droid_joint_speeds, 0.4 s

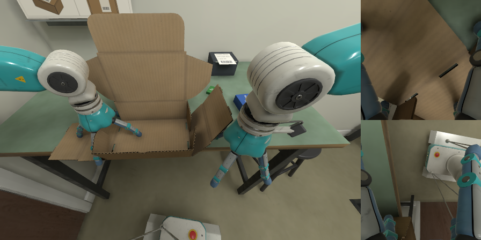R joints 66 31 -96 107 63 -70 -49, 319 -98 840, 0 -1 -100, -81 58 0, 126, tips 0 -92 112, 81 0 120, 0 85 117, -80 0 121. L joints 37 51 -69 104 -126 73 71, 359 260 800, 1 0 -100, 99 16 1, 126, tips 0 87 114, 91 0 111, 0 -88 114, -90 0 112. Torso joints 550. Base. Head 8 48. Camera 153 10 1142, 66 9 -74, 14 -99 0

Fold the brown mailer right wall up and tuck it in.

[0.05, -0.11, 0.05, -0.09, 0.07, -0.04, -0.01, 0.00, 0.000, -0.028, -0.025, 0.064, 0.000, -0.041, 0.000, 0.058, -0.041, -0.076, 0.000, -0.059, 0.00, 0.00, 0.00, 0.00, 0.00, 0.00, 0.00, 0.00, 0.000, 0.000, 0.000, 0.000, 0.000, 0.000, 0.000, 0.000, 0.000, 0.000, 0.000, 0.000, 0.000, 0.000, 0.000, 0.000, 0.00, 0.00]
